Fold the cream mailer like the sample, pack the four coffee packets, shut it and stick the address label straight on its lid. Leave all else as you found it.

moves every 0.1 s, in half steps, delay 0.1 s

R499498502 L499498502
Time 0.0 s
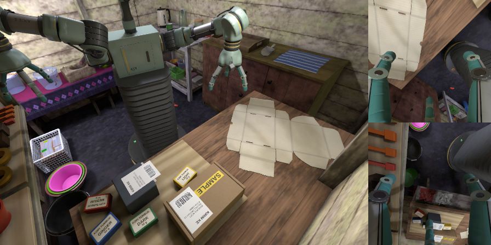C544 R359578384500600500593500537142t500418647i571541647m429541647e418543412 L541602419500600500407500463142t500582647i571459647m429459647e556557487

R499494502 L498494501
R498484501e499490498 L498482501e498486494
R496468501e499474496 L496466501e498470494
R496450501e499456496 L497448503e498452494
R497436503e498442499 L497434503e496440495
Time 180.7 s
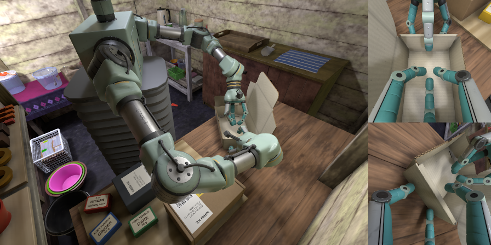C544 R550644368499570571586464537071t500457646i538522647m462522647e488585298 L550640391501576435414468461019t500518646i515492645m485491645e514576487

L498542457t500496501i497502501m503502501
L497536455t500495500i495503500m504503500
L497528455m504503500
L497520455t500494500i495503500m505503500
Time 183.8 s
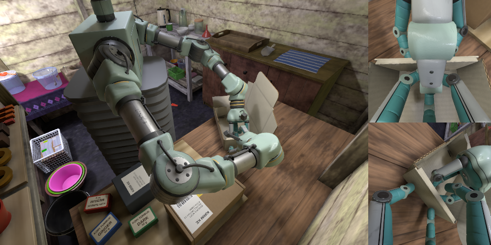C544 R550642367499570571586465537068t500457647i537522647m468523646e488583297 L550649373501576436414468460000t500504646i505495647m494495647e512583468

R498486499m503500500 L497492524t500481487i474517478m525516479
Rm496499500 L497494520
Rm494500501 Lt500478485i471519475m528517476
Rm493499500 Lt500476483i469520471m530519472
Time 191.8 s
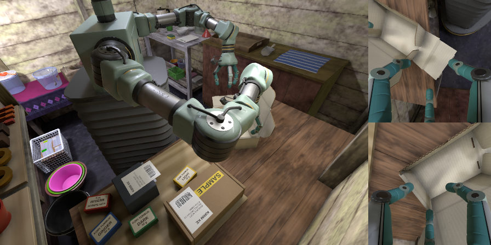C544 R550630376500600508582495557071t500457647i537522647m462522646e511569313 L548621451501593464413518545089t500553647i546474647m454474647e502558528

R479496542487452485500t500512498i485491497m515492497 L486538621477496499500
R479498542487450485500t500503500i497498500m503499500 L487548612479496500500t500506500i505497500m494497500
R480500539489450484500t500509498i490494498m510495498 L489560591481498499500t500503500m497498500
R481510533490454486500t500498501i504502502m497501502 L492578563485498500500t500506500i506496500m494496500
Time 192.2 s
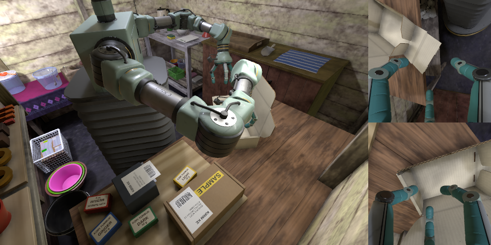C544 R548629382507600502565494576052t500465646i528516645m471517645e514570317 L546627468502588453412524541100t500558647i550471647m450471647e490567542

R483524528492458488500t500499501i501501501m499500501 L495594539487500500500t500502500i503498500m497498500
R487554519493472492500t500498501i504502501 L497604524492498500500t500507500i506497500m494496500
R491582511 L497610518491498498500t500502500i502499500m498499500
R493598504e485574513 L498610513493498498500t500508500i507496500m493496500
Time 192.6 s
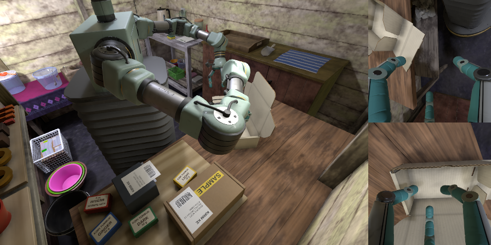C544 R546634386513599500547494588053t500465647i530517646m470517646e515575320 L546642475502585447412526539112t500564647i555468647m445468647e486578543

R496596499t500499500i501501500m499501500 L496606514493498498500
R498580499 L496576507
R498560499 L497544505
R498536501 L498514501500500500500
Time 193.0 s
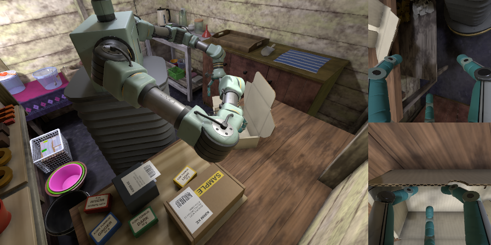C544 R545649386513599500546494589055t500464646i531518646m469518646e512585321 L546658477503583444411528537124t500570647i561465647m439465647e484587541

Ri501501501
hold
Rm501499500
Rt500503500i496498500m505497499
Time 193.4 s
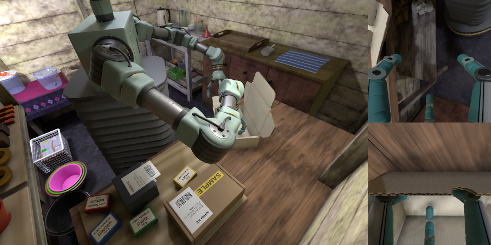C544 R545650387513599500545494589055t500464646i530517645m469518646e512585322 L545659477503583444411528537125t500570647i561465647m439465647e484587540

R497520497t500507499i492496499m510494497
R497520497501500498500i491495498
Rt500507499i493496499 L499498498
Rt500504501i500499501m498501501 L501498498
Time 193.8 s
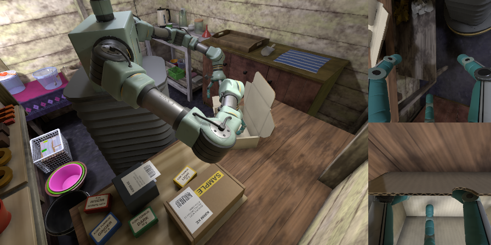C544 R545650386513599499545495589042t500466645i524514644m478513644e512585322 L545659477503583444411528537125t500570647i561465647m439465647e484587540

Rt500502502i504502502m495503502 L503500497
Rt500501502i505503502m494503502
Rt500500501i506503502m495503501
Rt500500501
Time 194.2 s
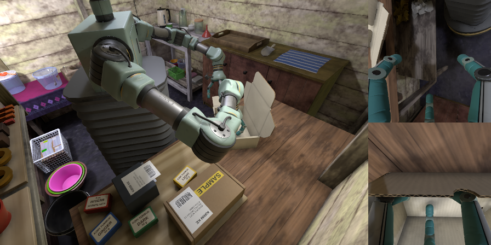C544 R545650386513599498545496589045t500466645i523513644m474515646e513585322 L546659476503583444411528537125t500570647i561465647m439465647e485587540

Ri506504502
Rt500500501m498501500
Ri506504502 L500498494
Rt500500501i506504502 L499502482
L500504471
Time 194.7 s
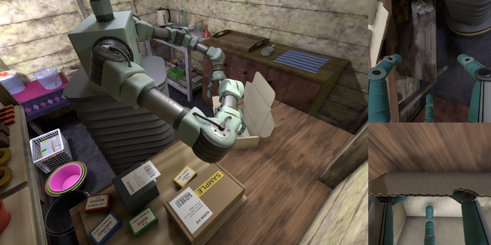C544 R545650386513599499545495589048t500465645i524513644m471517646e513585322 L546659476503583444411528537125t500570647i561465647m439465647e485587539

L499508461
L499498463t500498500i499500500
Ri504503502m501500500 L500476466502498499500t500494500i494503501m505503501
Rt500501501 L500450473506498500500t500497500i497502500m503502500
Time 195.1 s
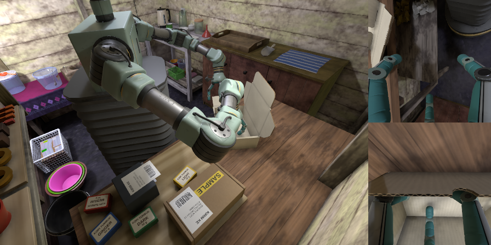C544 R545650386513599499545495589049t500465645i525514644m470517646e513585322 L546660471503583444411528537124t500569647i560465647m439465647e487588537

Rm501499500 L501432477510498499500t500494501i493504501m507504501e525448501
L501424475511500501500t500487501i485509501m516509501
L502424470511500501500t500478500i473516499m527516499
Ri505503502 L502426464511500501500t500481499
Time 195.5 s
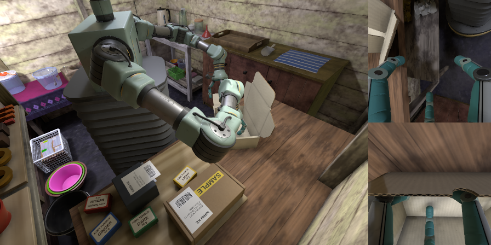C544 R545650386513599499545495589048t500465645i525514644m471516646e512585322 L546650467504586448411526537098t500558648i548472648m451471648e490580538

Rm499501501 L502430458513500500500t500510499i512493498m489494498
Rt500500502i505504502 L501434454513500500500t500515499i519489499m482489499
L501438448513500500500i523486499
L501446441513502502500t500499499i512492498m497498499
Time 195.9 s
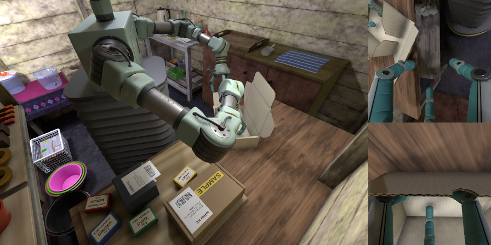C544 R545650386513599499545495589049t500465645i525514644m470517647e512585322 L546639462504588453411524539097t500560647i546474647m450471647e495572535

Ri505504502 L504448436513500502500t500499500i509495499m499500500
L503458434511500501500t500497500i505497499m502501500
L503474432511500501500i504498499m501501500
Ri505503502 L502490435t500495500i497502500m504502500
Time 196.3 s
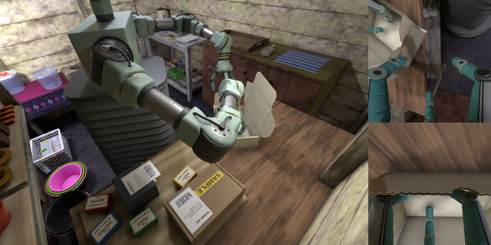C544 R545650386513599499545495589049t500465645i525514644m470517647e513585322 L547632452503591459411521540103t500559646i553469646m449470647e501565528

L503500441i496503500m504502500
Rm499500500 L502506445500500500500i495503501m504502500
L503508447496500499500
L502508445492500500500t500499500
